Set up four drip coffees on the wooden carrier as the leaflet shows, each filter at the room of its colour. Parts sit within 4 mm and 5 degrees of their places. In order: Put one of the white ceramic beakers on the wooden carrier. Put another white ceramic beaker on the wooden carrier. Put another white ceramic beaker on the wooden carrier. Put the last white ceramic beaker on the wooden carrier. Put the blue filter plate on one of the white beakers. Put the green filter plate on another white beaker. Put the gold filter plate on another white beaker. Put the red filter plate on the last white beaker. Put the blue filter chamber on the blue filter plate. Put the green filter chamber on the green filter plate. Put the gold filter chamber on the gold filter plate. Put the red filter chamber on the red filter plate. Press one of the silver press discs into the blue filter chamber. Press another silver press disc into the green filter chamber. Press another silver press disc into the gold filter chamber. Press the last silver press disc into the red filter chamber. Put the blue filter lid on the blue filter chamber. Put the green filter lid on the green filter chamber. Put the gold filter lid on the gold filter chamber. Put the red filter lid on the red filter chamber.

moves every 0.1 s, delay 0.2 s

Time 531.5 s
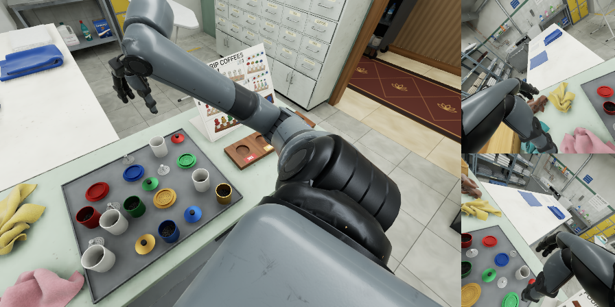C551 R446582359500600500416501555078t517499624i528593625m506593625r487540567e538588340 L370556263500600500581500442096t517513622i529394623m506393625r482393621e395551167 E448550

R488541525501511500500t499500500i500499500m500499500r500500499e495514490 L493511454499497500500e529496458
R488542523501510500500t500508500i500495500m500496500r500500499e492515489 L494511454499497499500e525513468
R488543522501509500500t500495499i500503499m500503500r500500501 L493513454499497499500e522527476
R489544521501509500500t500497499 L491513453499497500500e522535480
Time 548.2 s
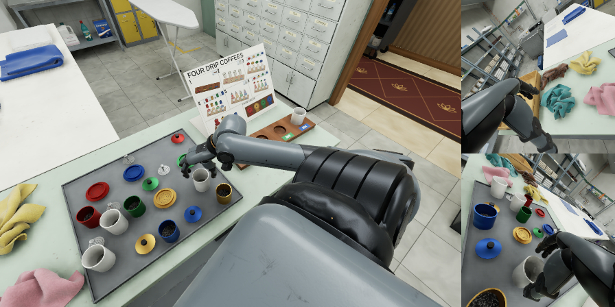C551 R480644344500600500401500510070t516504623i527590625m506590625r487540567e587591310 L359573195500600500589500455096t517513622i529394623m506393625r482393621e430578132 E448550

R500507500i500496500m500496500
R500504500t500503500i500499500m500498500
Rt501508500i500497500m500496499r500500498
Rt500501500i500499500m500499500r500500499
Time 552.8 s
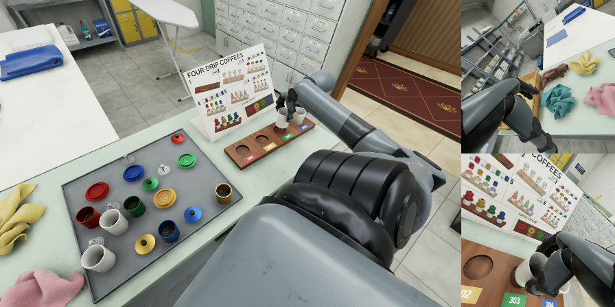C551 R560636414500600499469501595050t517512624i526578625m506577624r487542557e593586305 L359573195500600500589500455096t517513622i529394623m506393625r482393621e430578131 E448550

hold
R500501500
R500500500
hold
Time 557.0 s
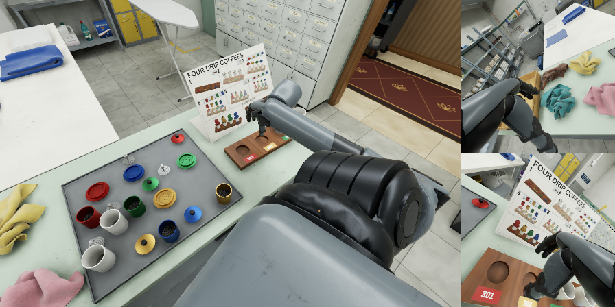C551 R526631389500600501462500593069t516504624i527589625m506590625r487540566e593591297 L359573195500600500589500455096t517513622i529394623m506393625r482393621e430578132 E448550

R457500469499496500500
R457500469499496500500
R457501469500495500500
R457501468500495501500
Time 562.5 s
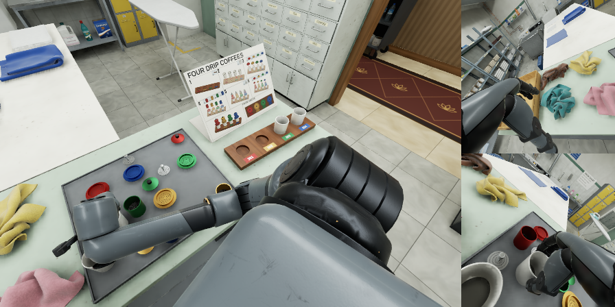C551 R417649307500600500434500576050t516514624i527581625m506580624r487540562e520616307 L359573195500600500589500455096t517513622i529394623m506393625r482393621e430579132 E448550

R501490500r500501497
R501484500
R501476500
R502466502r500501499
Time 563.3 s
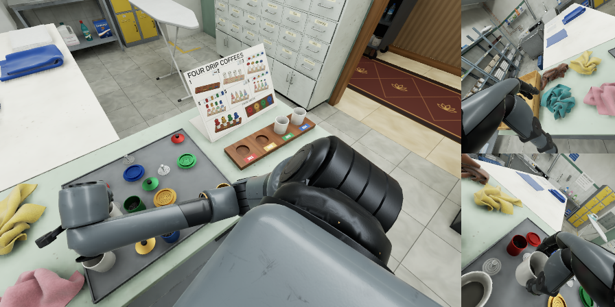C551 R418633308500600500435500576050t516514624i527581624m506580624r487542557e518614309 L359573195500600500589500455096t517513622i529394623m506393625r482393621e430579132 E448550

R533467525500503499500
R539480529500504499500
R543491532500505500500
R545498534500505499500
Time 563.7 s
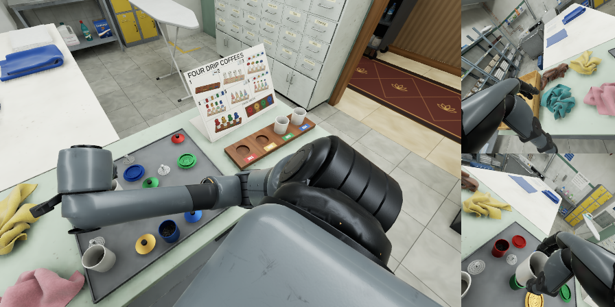C551 R428615315500600500437500578050t516514624i527581624m506580624r487542557e520613313 L359573195500600500589500455096t517513622i529394623m506393625r482393621e430579132 E448550

R545502534500506499500e544499503
R544504534500506499500
R544504533501506500500
R544505533501507500500
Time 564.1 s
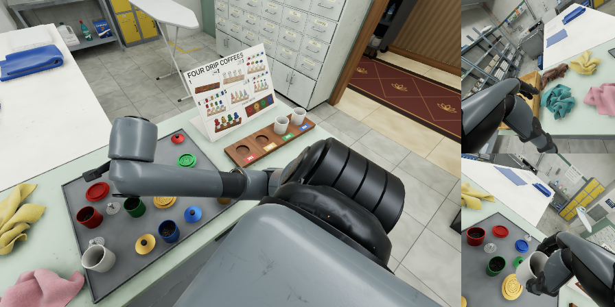C551 R447613329500600500443500582050t516514624i527581624m506580624r487542557e537613315 L359573195500600500589500455096t517513622i529394623m506393625r482393621e430579132 E448550

R544506532500507499500
R544506532500507499500
R543506532501507500500
R543507533501508500500
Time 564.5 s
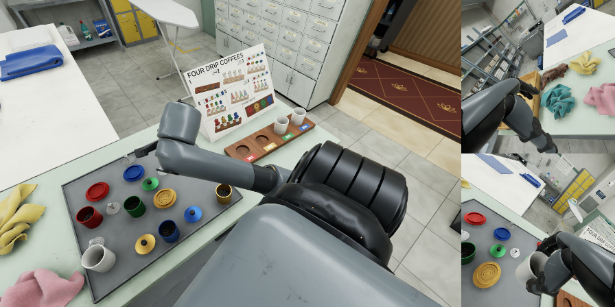C551 R466615344500600500451500587050t516514624i527581624m506580624r487542557e556612311 L359573195500600500589500455096t517513622i529394623m506393625r482393621e430579132 E448550

R544508533500508499500e529493484
R544509532500507499500e526492485
R544509532501507500500
R543509532501507500500
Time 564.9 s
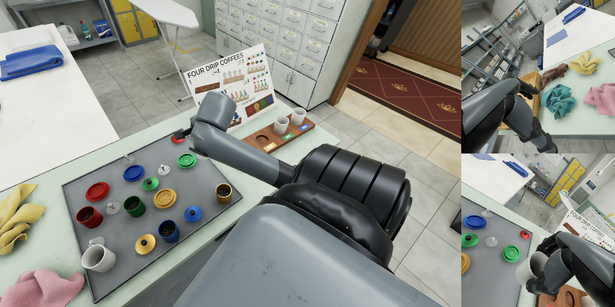C551 R485618358500600499461500592050t516514624i527581624m506580624r487542557e570610303 L359573195500600500589500455096t517513622i529394623m506393625r482393621e430579132 E448550

R543510532500506499500
R543510532500506499500
R543511532501506500500t502514499r500501500
R543512531501506500500
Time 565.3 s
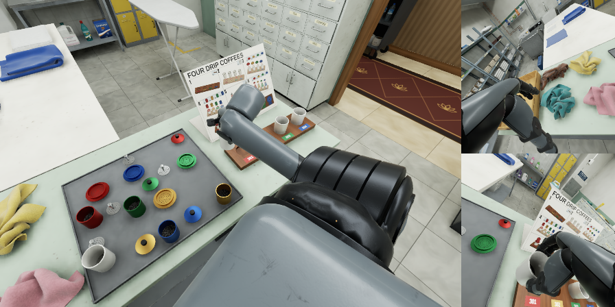C551 R504623373500600499470500595050t516514624i527581624m506580624r487542557e577607297 L359573195500600500589500455096t517513622i529394623m506393625r482393621e430579132 E448550

R543513531500505500500e509494498
R542513531500505500500e508493501
R541514530501504500500
R533515525501503499500
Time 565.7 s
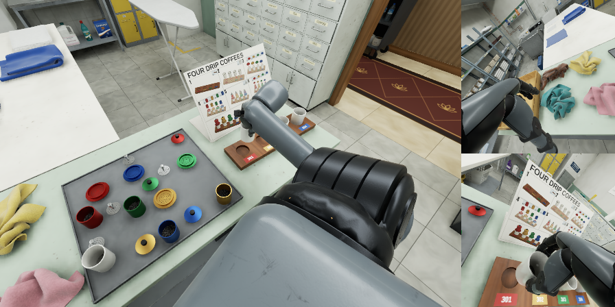C551 R523628387500600499478501598050t517514624i527581624m506580624r486543557e581605294 L359573195500600500589500455096t517513622i529394623m506393625r482393621e430579132 E448550

R524516518
R512516509501501500500
R503515503
R499511500
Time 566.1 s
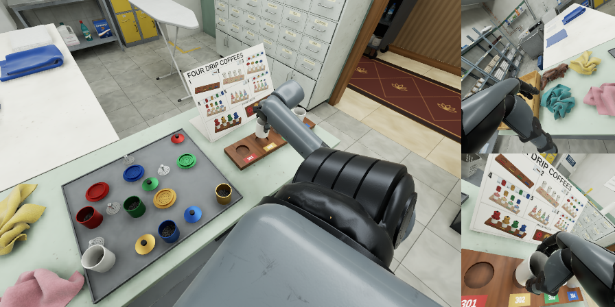C551 R538635398500600500483501599050t517514624i527581624m506580624r486543557e583604295 L359573195500600500589500455096t517513622i529394623m506393625r482393621e430579131 E448550

R499507499
R500503499
hold
R500500500
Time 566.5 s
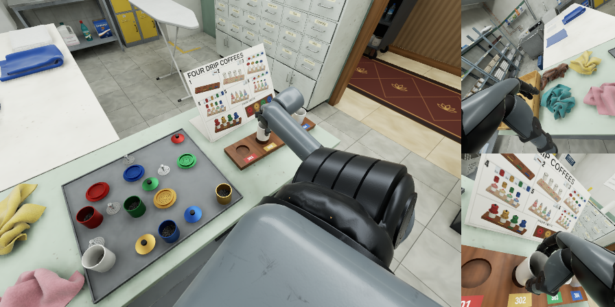C551 R539640399500600500483500599050t517514624i527581624m506580624r486543557e582605294 L359573195500600500589500455096t517513622i529394623m506393625r482393621e430579132 E448550

hold
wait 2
R500503500
R499507500
R499507500
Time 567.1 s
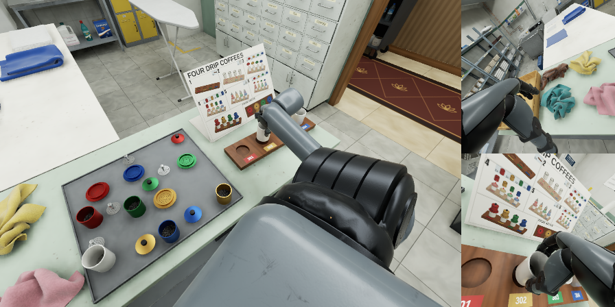C551 R539640399500600500483500599050t517514624i527581624m506580624r486543557e582605294 L359573195500600500589500455096t517513622i529394623m506393625r482393621e430579131 E448550

R500506500
R500507500
R500508499
R500507499
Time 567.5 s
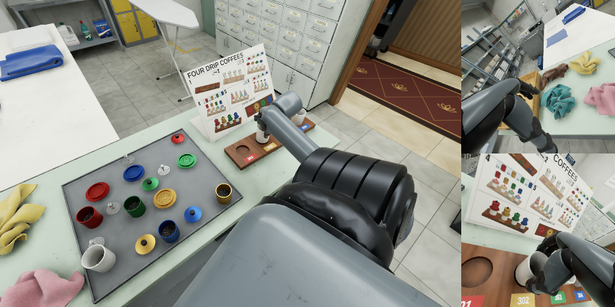C551 R539643399500600500483500599050t517514624i527581624m506580624r486543557e581606293 L359573195500600500589500455096t517513622i529394623m506393625r482393621e430579131 E448550

R500505500
R500503500
R500501500
R500500500
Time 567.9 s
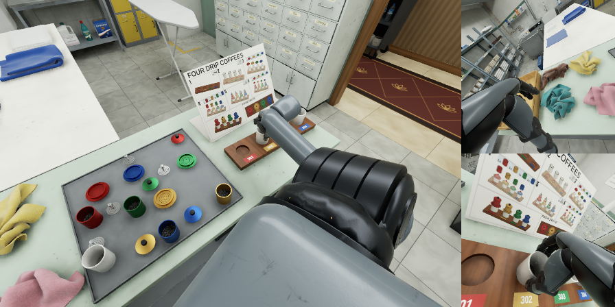C551 R539647399500600500483500599050t517514624i527581624m506580624r486543557e580606293 L359573195500600500589500455096t517513622i529394623m506393625r482393621e430579132 E448550

R500500500
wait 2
Rt500507500i500496500m500497500
R500499500t501500500i500499500m500499500
Rt500499500i500501500m500501500
Rt500499500i500502500m500502500
Rt500499500i500503500m500503500
Rt500498500i500503500m500503500
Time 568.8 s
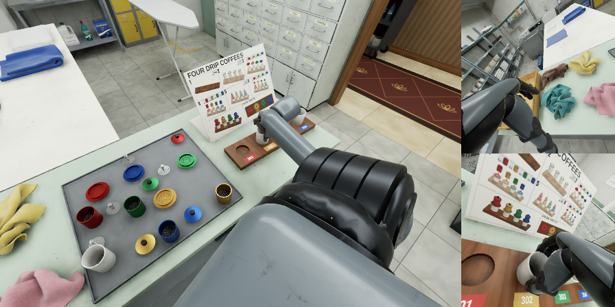C551 R539647399500600500483500599052t517512624i527581625m506580625r486543557e580607293 L359573195500600500589500455096t517513622i529394623m506393625r482393621e430579131 E448550

Rt500496500i500503500m500503500
R500499500i500501500r500499501
R500494500m500502500r500499505
R500488500t500497500i500503500m500504500r500497507
R500480499t500495500i500505500m500505500r500498507
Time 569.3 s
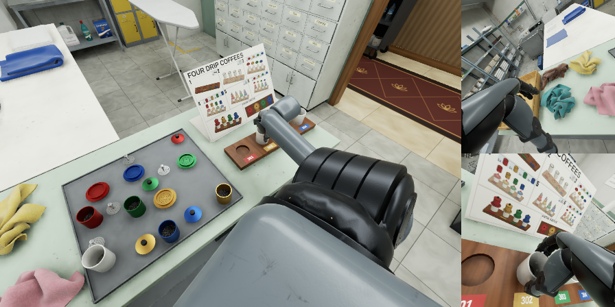C551 R538647399500600500483500599060t517509624i527585625m506584625r486543557e580607293 L359573195500600500589500455096t517513622i529394623m506393625r482393621e430579132 E448550

R498474497r500499505
R487474490499497500500
R474477481499495500500t500499499
R464484473500492500500r500500501
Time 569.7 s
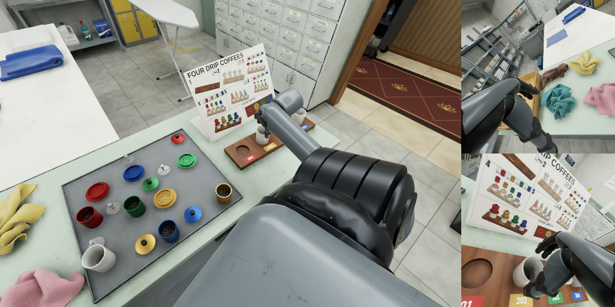C551 R538639398500600501483499599069t517504624i527589625m506589625r487540565e582605294 L359573195500600500589500455096t517513622i529394623m506393625r482393621e430579131 E448550

R459492469500490500500e501501496
R457497468500489500500
R458499468500488500500
R458500467499486500500
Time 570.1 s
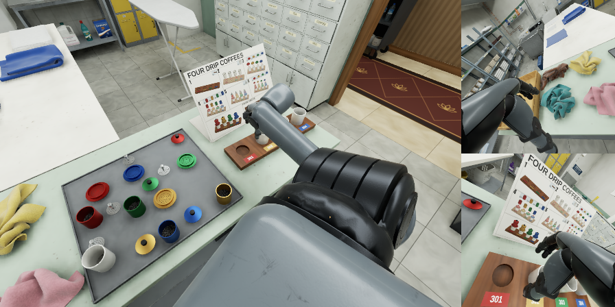C551 R524631387500600500472500596070t517503623i527590625m506589625r487540566e582605293 L359573195500600500589500455096t517513622i529394623m506393625r482393621e430578132 E448550

R458500467499485500500
R457500466500485501500
R458500466500484501500
R459500465499483500500
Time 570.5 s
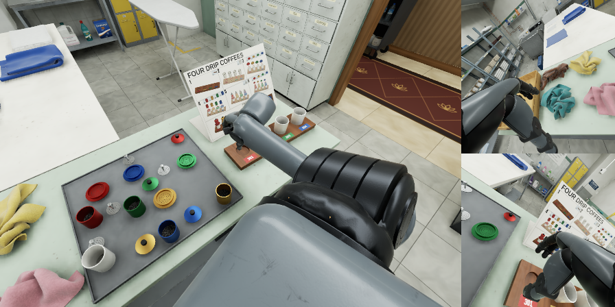C551 R505631373501600500454500589070t517503623i527590625m506589625r487540567e581606292 L359573195500600500589500455096t517513622i529394623m506393625r482393621e430578132 E448550

R459500465499483500500
R459500465500483501500
R460500464500483501500
R460499463500482500500
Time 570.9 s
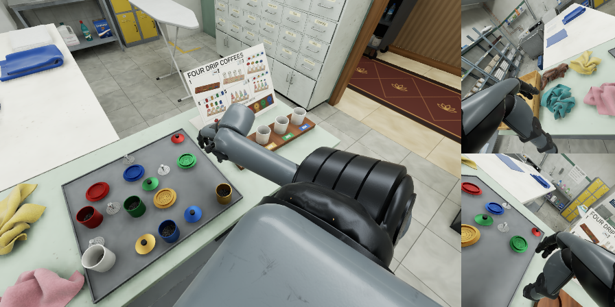C551 R487631357501600500433500574070t517503623i527590625m506589625r487540567e578607296 L359573195500600500589500455096t517513622i529394623m506393625r482393621e430578132 E448550

R460500463499482500500
R461500463499482501500
R461500463500482501500 L500500500
R461500462500483501500
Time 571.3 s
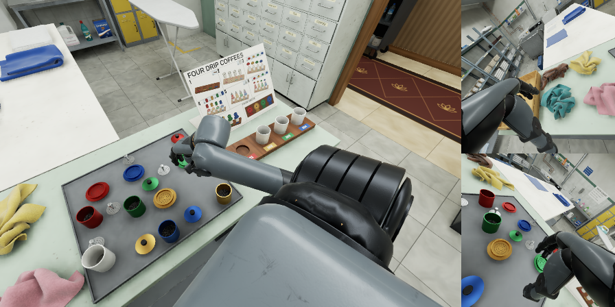C551 R469631341501600500416500554070t517503623i527590625m506589625r487540567e572609302 L359573195500600500589500455096t517513622i529394623m506393625r482393621e430578132 E448550

R462501462499483500500
R462501461499484500500
R462500461499484501500
R463500460499485501500
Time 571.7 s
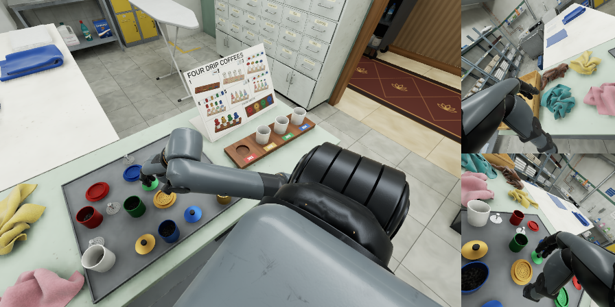C551 R453632324501600500405500530070t517503623i527590625m506589625r487540567e560612309 L359573195500600500589500455096t517513622i529394623m506393625r482393621e430579132 E448550

R464500459500486501500
R464500459500486501500
R464500459499487500500
R465502459499489500500
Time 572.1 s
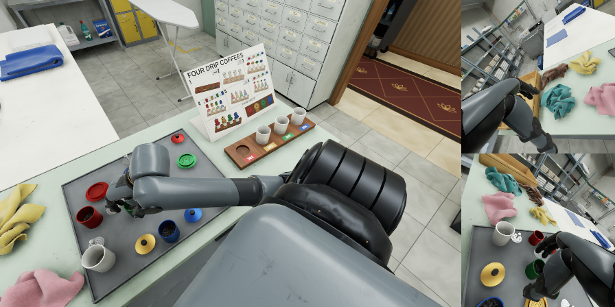C551 R436632306500600501400500508070t517503623i527590625m506589625r487540567e544614312 L359573195500600500589500455096t517513622i529394623m506393625r482393621e430578131 E448550

R466503460500490501500
R471506467500492501500
R479508475499495501500
R489509487499498501500
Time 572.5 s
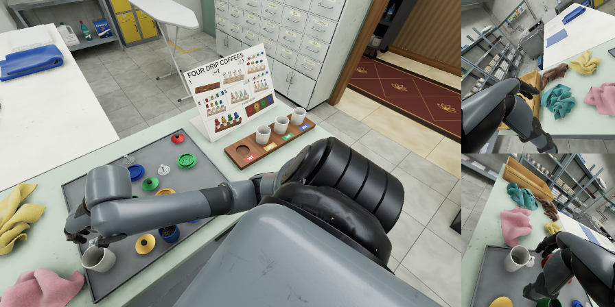C551 R421633289501600500401501490070t517503623i527590625m506589625r487540567e526615311 L359573195500600500589500455096t517513622i529394623m506393625r482393621e430578132 E448550

R497509497
R500506500
hold
hold
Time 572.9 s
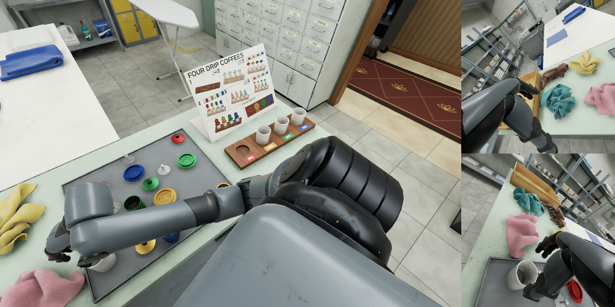C551 R415637282500600500401500485070t517503623i528590625m506590625r487540567e521615309 L359573195500600500589500455096t517513622i529394623m506393625r482393621e430579132 E448550

hold
R501508499
R503517499
R502519499
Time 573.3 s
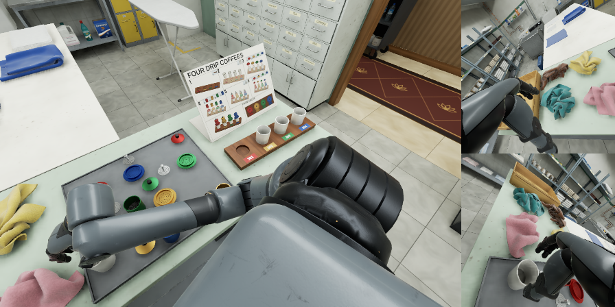C551 R415638282500600500401500485070t517503623i528590625m506590625r487540567e521615309 L359573195500600500589500455096t517513622i529394623m506393625r482393621e430579132 E448550

R501518500t500505500i500497500m500497500
R500515500t500507500i500495500m500495500
R500512500i499495500m500495500
R500508500i500498500m500499500
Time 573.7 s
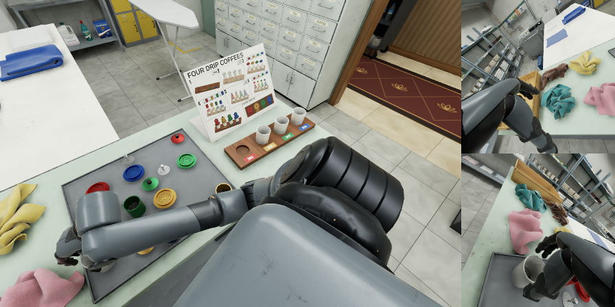C551 R416645281500600500401500485069t517504623i527589625m506589625r487540567e523616308 L359573195500600500589500455096t517513622i529394623m506393625r482393621e430579132 E448550

R500504500t500507500i500497500m500497499r500500499
Rt500500501i500498500m500499500r500500501
Rt500499500i500499500r500500501
Rt500502500i500497500m500498500
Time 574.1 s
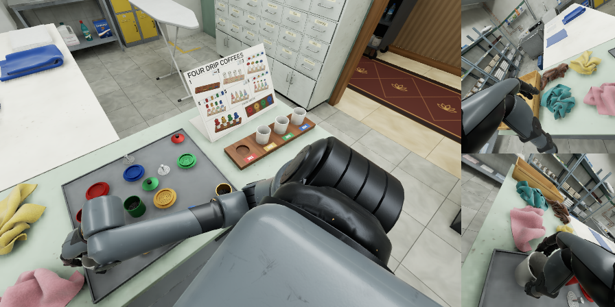C551 R416649281500600500401500485058t517511623i527585625m506585625r487540566e525617307 L359573195500600500589500455096t517513622i529394623m506393625r482393621e430579132 E448550

Rt500504500i500495500m500495500
Rt500505500m500495500r500500499
Rt500499500i500501500m500495500
Rt500504500i500499500m500499500
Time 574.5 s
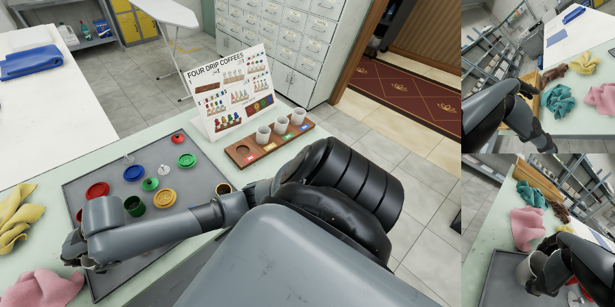C551 R416649281500600500401500485052t517513624i527581625m506581624r487540567e525617307 L359573195500600500589500455096t517513622i529394623m506393625r482393621e430579132 E448550

Rt500509499i500496499m500498499r500500498
Rt501515499i499493500m500496499r500500497
Rm500495499
Rt501514499i499492500m500493499r500500497
Rt501513498r500500497
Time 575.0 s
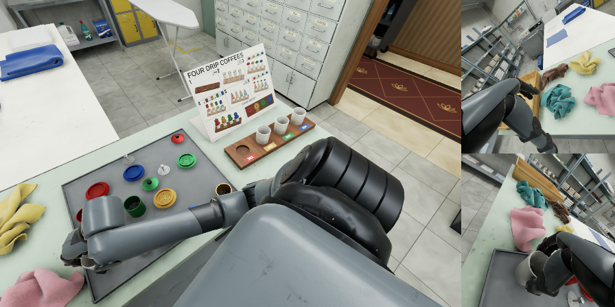C551 R416649281500600500401500485050t517514624i527581625m506580624r487540564e525617307 L359573195500600500589500455096t517513622i529394623m506393625r482393621e430579132 E448550

hold
Rr500500497
hold
hold
R500496500r500501498
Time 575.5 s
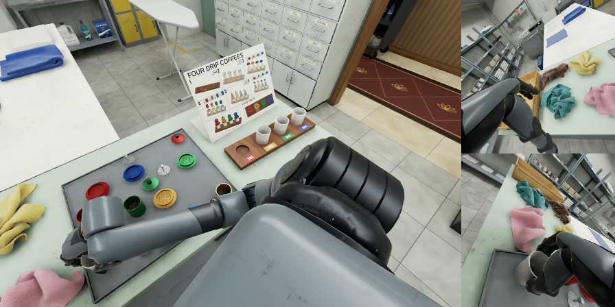C551 R416649281500600500401500485050t517514623i527581625m506580625r487540560e525617307 L359573195500600500589500455096t517513622i529394623m506393625r482393621e430579132 E448550

R501491500
R503484503
R507480509500501500500r500501499
R514479519500503500500
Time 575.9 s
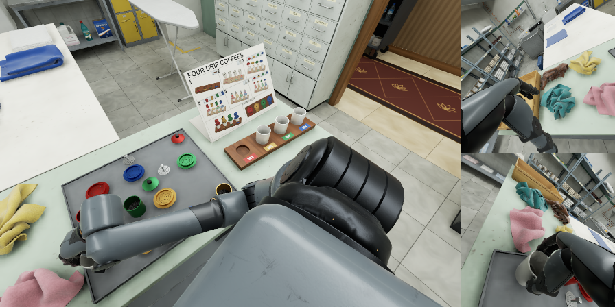C551 R416647281500600500401500485050t516514623i527581625m506580625r487541558e524616307 L359573195500600500589500455096t517513622i529394623m506393625r482393621e430579132 E448550

R522480528500505500500
R528482535500508500500
R532485540500510499500
R534488542500511499500
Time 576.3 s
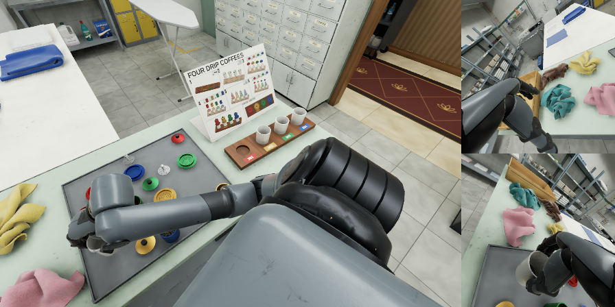C551 R423638291499600500400499491050t516514623i527581625m506580625r487542557e530615311 L359573195500600500589500455096t517513622i529394623m506393625r482393621e430579132 E448550

R534490543500512499500
R534491543500514500500
R535491542500515500500
R536492541500515499500
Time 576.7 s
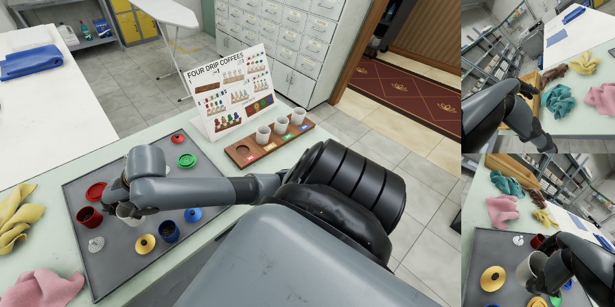C551 R438632309500600500400500509050t516514623i527580625m506580625r487542557e544613314 L359573195500600500589500455096t517513622i529394623m506393625r482393621e430579132 E448550

R537492541500515499500
R538493541501516499500
R538494540501517499500t502514499r500501499
R538494539500517500500
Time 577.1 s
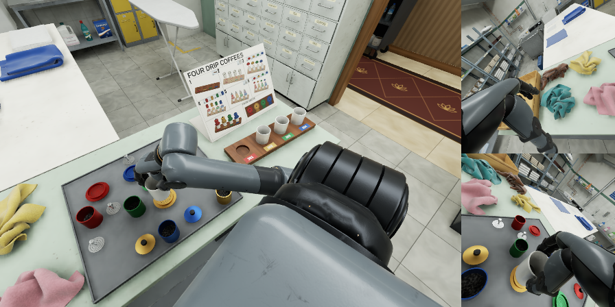C551 R453629327500600499405500531050t516514623i527580625m506580625r487542557e559610312 L359573195500600500589500455096t517513622i529394623m506393625r482393621e430579132 E448550

R539494538500517500500
R540495538500516499500
R541496537500516499500
R541496537501516499500
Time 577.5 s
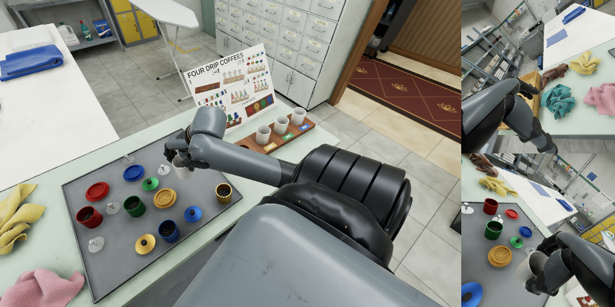C551 R470626344499600499416500554050t517514624i527581625m506580625r486543556e571607307 L359573195500600500589500455096t517513622i529394623m506393625r482393621e430579132 E448550

R542496536501515499500
R542497535500515499500
R543498535500514500500
R543500534500513500500
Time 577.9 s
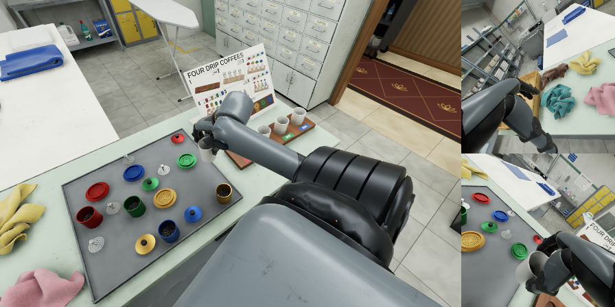C551 R488624361500600500431500572050t517514624i527581625m506580625r486543556e579604301 L359573195500600500589500455096t517513622i529394623m506393625r482393621e430579131 E448550

R543503533500512499500
R541510533501510499500
R538517530501508500500
R527524521500505500500
